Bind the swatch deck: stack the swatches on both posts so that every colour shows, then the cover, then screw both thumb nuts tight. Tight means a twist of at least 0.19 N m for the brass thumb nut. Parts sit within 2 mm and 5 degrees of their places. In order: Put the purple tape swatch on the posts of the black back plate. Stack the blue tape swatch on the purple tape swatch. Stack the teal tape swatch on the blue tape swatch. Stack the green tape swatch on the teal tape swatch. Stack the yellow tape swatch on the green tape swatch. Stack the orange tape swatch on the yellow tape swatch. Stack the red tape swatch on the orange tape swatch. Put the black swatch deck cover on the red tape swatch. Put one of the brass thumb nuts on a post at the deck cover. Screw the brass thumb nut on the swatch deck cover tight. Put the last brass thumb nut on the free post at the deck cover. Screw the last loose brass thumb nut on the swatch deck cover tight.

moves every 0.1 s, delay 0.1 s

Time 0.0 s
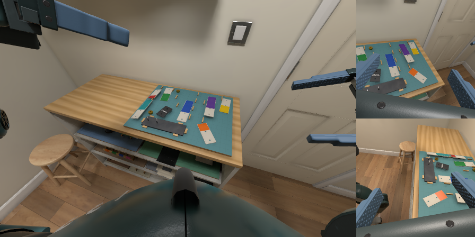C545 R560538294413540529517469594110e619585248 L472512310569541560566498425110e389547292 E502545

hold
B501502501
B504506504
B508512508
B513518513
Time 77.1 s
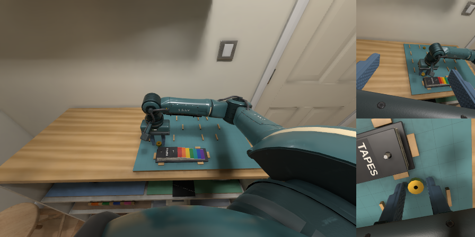C540 R477611336500600500400500501034e552565336 L432514281525541588597498474110e373549220 E469540

hold
hold
hold
R500499500500500500475
hold
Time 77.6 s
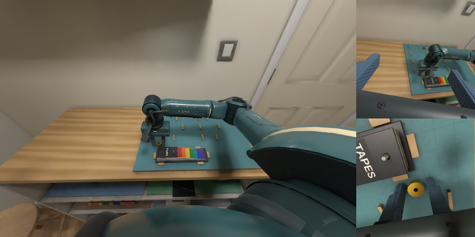C540 R478613336500600500400500501034e552565336 L432514281525541588597498474110e373549220 E469540

hold
hold
hold
hold
R500495500
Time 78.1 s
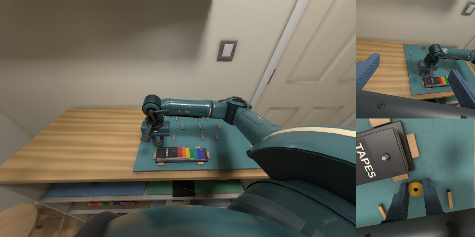C540 R478612337500600500400500501022e552565336 L432514281525541588597498474110e373549220 E469540

R500485500
R501474499500497500500
R503467497500492500500
R508470494500482500500
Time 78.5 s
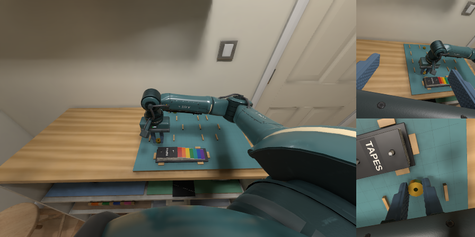C540 R478605336500600500400500498022e552563337 L432514281525541588597498474110e373549220 E469540

R513479490500471500500
R516488487500463499500
R518494485500460499500
R518496485500459499500
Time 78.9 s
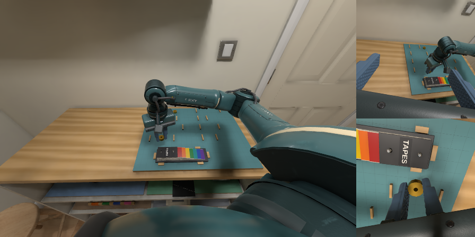C540 R483597332500600501410500457022e556558338 L432514281525541588597498474110e373549220 E469540

R518497485500458499500
R518497485499458499500
R518497485499460499500
R515497488500466500500
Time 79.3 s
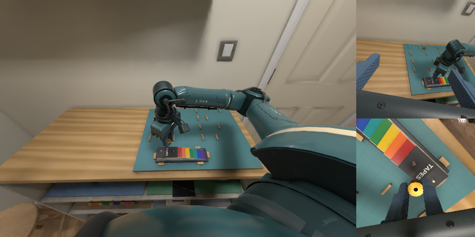C540 R491596326500600500450500413022e563556337 L432514281525541588596498474110e373549220 E469540

R510498492500476500500
R505499496500486500500
R502500498
hold
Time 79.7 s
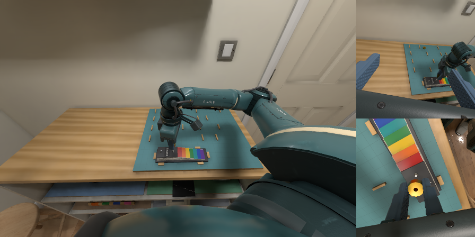C540 R495595322500600500479500402022e567555336 L432514281525541588597498474110e373549220 E469540

hold
hold
R501507499
R502514499
R502516499
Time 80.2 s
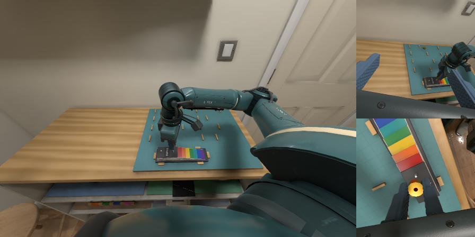C540 R495596322500600500479500402022e567556336 L432514281525541588597498474110e373549220 E469540

R501513500
R500507500
hold
hold
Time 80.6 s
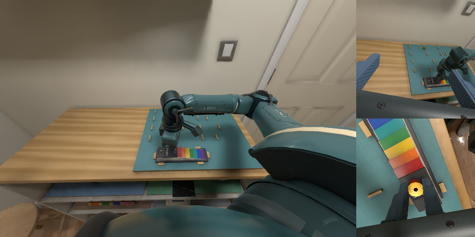C540 R495601322500600500479500402022e568558335 L432514281525541588597498474110e373549220 E469540

R500501500
R500502500
R500503500
R500503500
R500503500
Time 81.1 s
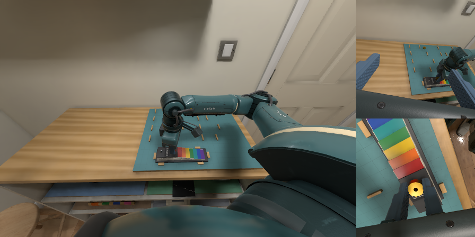C540 R495602322500600500479500402022e568558335 L432514281525541588597498474110e373549220 E469540

hold
hold
hold
R500500500
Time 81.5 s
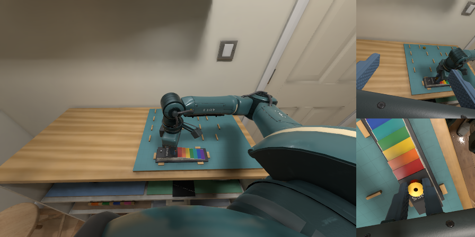C540 R495603322500600501479500402022e569559335 L432514281525541588597498474110e373549220 E469540

R500501500499504500500
R500502500499524500500
R500501500500547500500
R500500500500560500500
